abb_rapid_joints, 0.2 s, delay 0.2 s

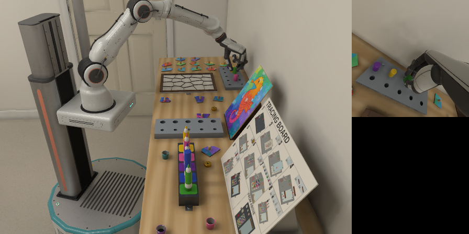R joints -44 39 74 -42 40 39, 659 517 71, 4 2 -100, 96 28 5, 13, tips 21 50 176, 34 83 178, 9 84 178, -14 57 86, -30 57 78. Torso joints 435. Base. Camera 824 -1187 766, -25 82 -52, 96 28 -2
MoveAbsJ [-44.2,39.5,73.8,-41.6,39.7,38.6], vmax, fine, tool0;
g_MoveTo 12.6;
Set_thumb [21.5,49.9,176.4];
Set_index [34.5,83.4,178.4];
Set_middle [9.3,84.4,177.8];
Set_ring [-13.8,56.8,86.0];
Set_little [-29.9,57.3,77.6];
Set_torso [434.9];
Set_base [0.0,0.0,0.0];

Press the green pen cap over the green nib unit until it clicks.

MoveAbsJ [-41.5,30.5,74.6,-36.5,46.9,26.6], vmax, fine, tool0;
g_MoveTo 0.2;
Set_thumb [23.3,64.4,172.0];
Set_index [32.9,76.0,176.1];
Set_middle [9.0,77.7,174.7];
Set_ring [-13.7,58.3,80.7];
Set_little [-30.0,58.8,73.5];
Set_base [0.0,0.2,0.0];
